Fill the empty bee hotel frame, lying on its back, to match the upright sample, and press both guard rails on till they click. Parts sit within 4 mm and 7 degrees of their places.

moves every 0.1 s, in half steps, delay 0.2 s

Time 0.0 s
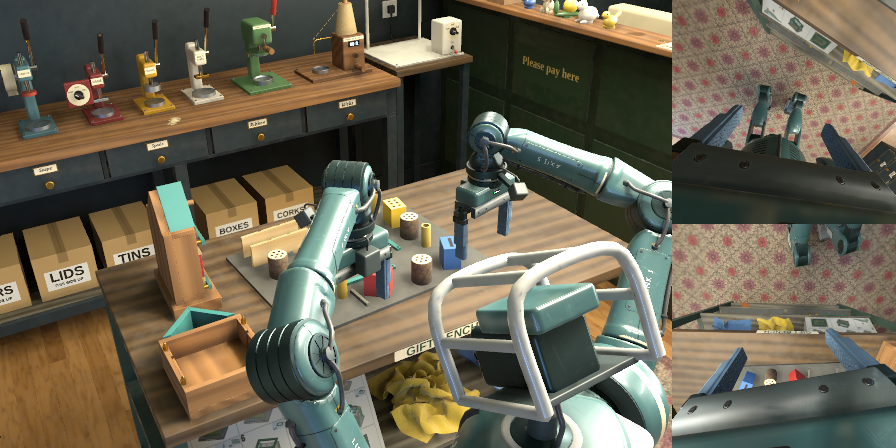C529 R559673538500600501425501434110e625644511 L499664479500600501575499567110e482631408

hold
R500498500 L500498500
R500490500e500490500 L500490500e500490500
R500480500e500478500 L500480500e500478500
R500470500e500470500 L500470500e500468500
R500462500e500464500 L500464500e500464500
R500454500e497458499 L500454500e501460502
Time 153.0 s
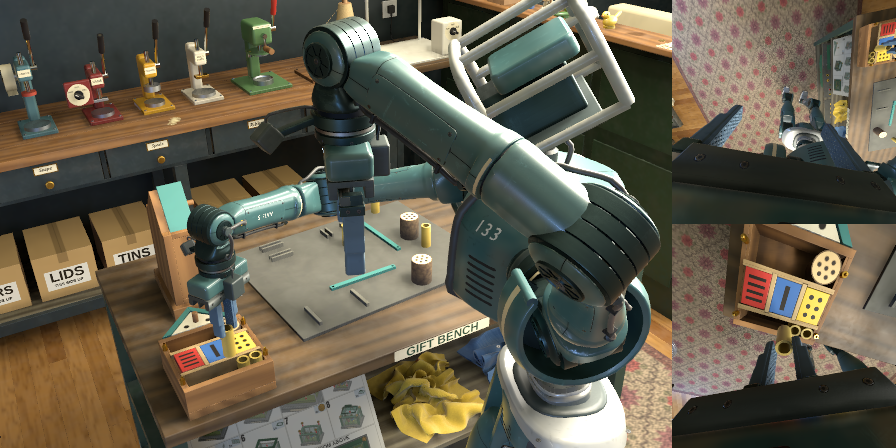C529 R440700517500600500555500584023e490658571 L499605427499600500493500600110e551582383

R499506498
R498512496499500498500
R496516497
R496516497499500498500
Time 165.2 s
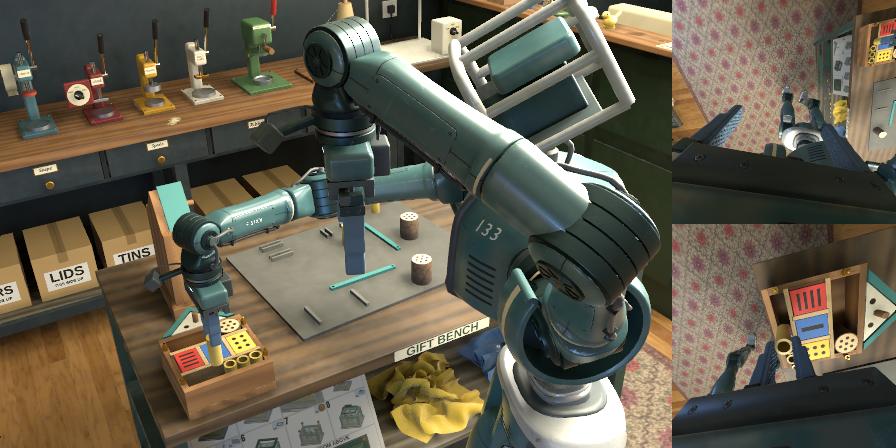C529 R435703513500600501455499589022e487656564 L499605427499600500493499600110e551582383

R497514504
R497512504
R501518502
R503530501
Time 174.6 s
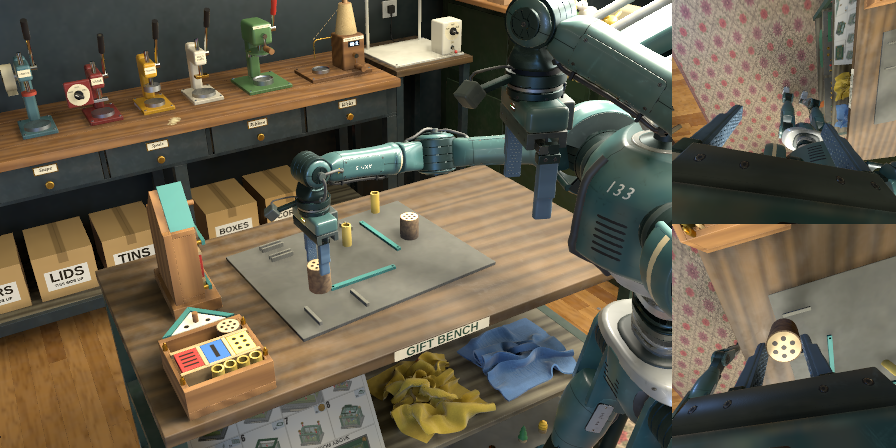C529 R481699567501600500454500589046e546653603 L555605453499600500492500600110e607582409

hold
hold
B503501500
B510504500
B521508500
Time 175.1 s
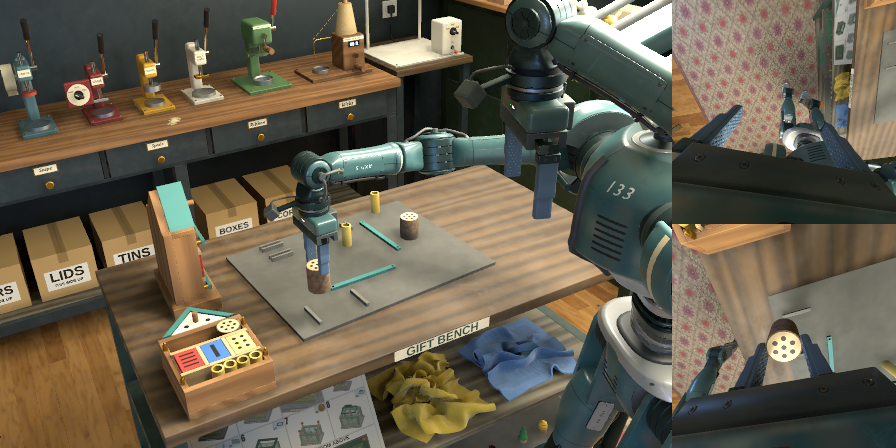C529 R481699567500600500454500589046e545653603 L554605453499600500492500600110e607582409

B532513500
B541516500
B549519500
B555521500
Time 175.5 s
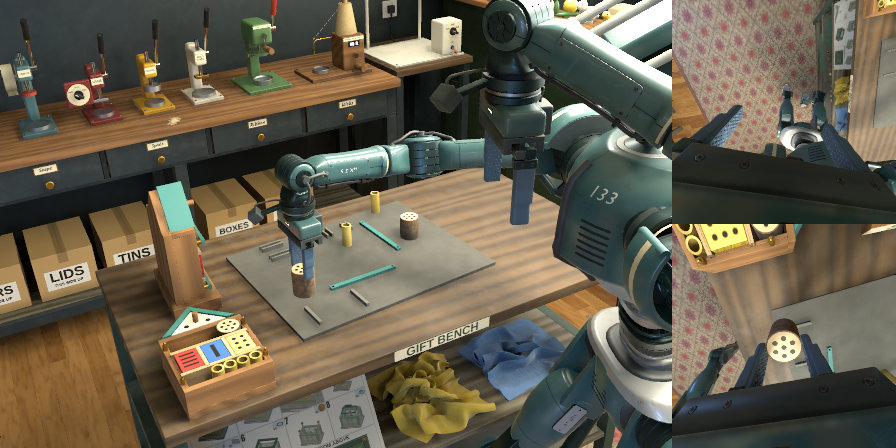C529 R466699560500600500454500589046e533653597 L540605446499600500492500600110e595582403

R497500499 B558523500
B560524500
B560524500
B558523501
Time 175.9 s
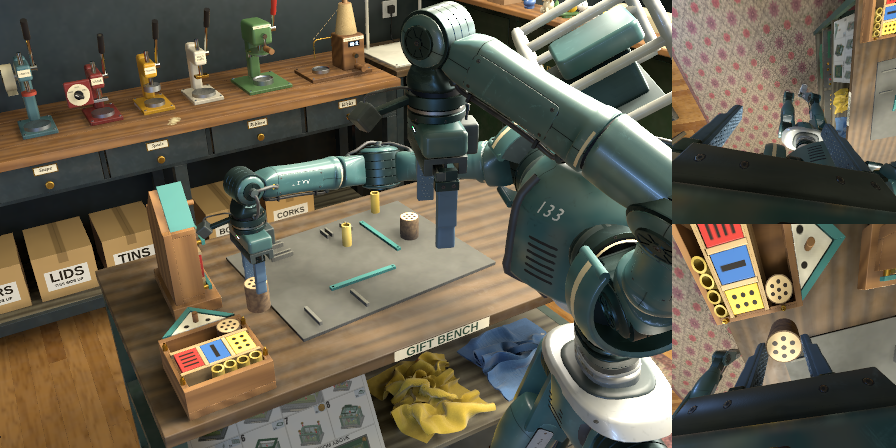C529 R441699548500600500454500589046e509653585 L515605434499600500492500600110e570582392

B554521501
B548519500
B540516500
B531512500
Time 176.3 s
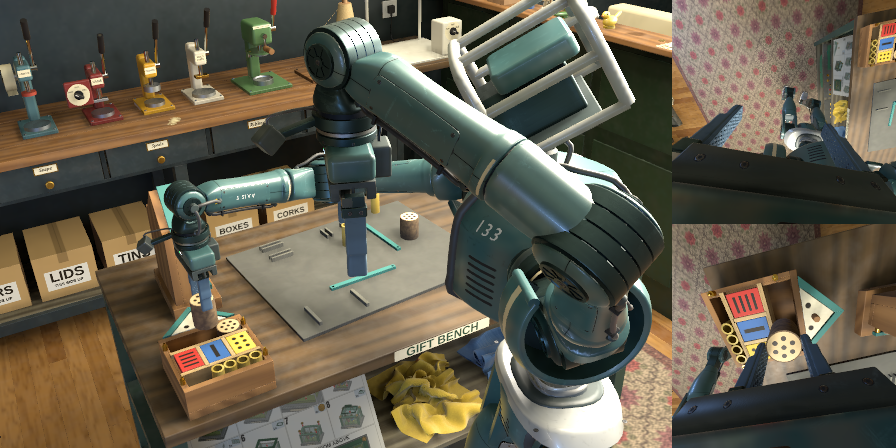C529 R421700538501600500454500589046e486653574 L494605424500600501492499600110e548582380

B521508500
B510504500
hold
hold
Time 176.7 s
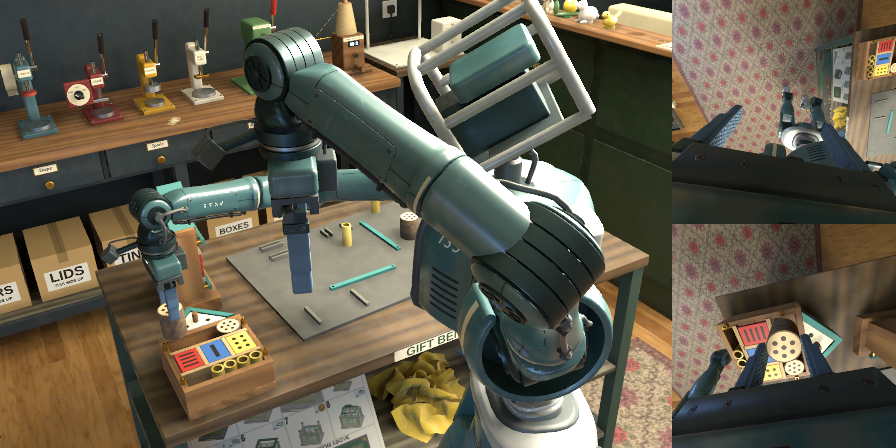C529 R411700533501600500454500589046e476653569 L485605419500600501492499600110e538582376

hold
hold
hold
hold
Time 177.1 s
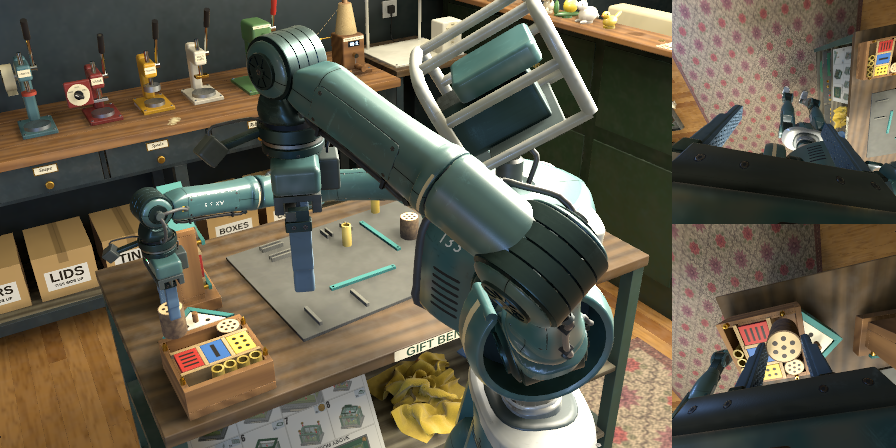C529 R412699533500600500454500589046e476653569 L485605419499600500492500600110e538582376

hold
R504506503
R508512507499500503500
R510516511
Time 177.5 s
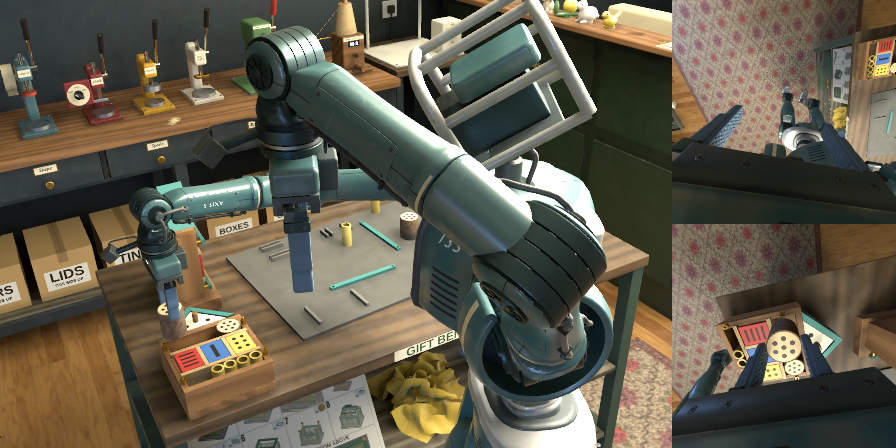C529 R412700534500600500454500589046e476653570 L485605419499600500492500600110e538582376

R509516509
R506522504
R501526502
R500522500
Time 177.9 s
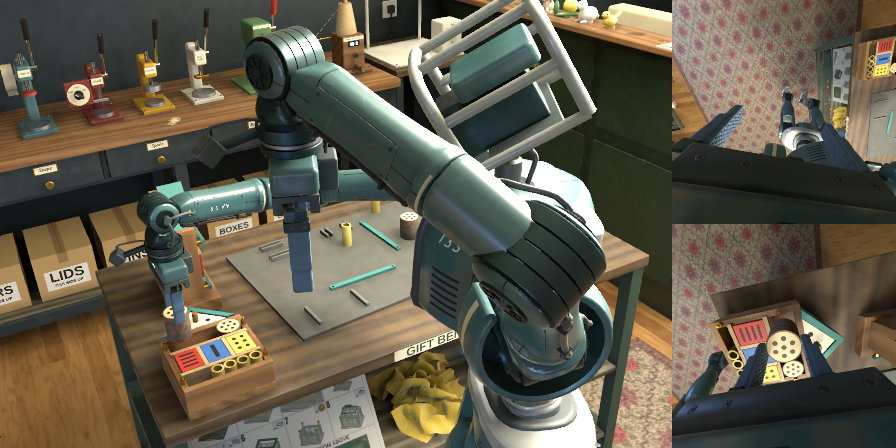C529 R414704535499600500454500589046e478656573 L485605419499600500492499600110e538582376

R503514496
R502512495
R499518498
R497530499
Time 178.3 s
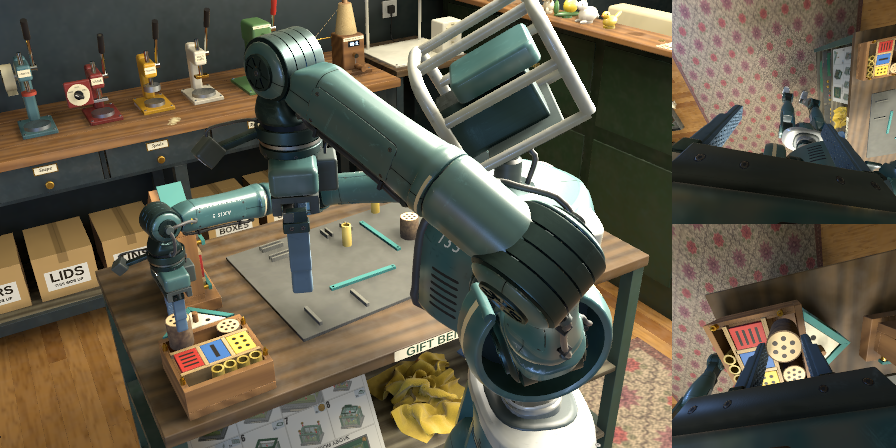C529 R414708535499600500454500589046e479657572 L485605419499600500492500600110e538582376

R496538500
R497540499
R498536501
R500522500
